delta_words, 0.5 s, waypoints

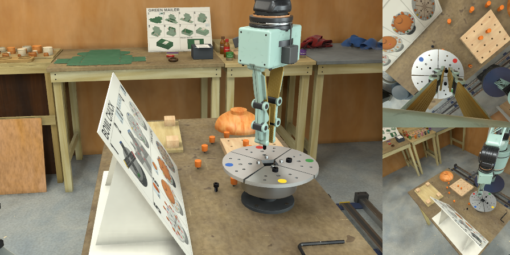R 166 358 960, 0 100 1, 70 -1 71, 12. Base. Camera 507, 0 34 94, 100 1 0

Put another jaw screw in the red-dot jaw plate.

R down 8 tipaway 0 close 11 B500500500
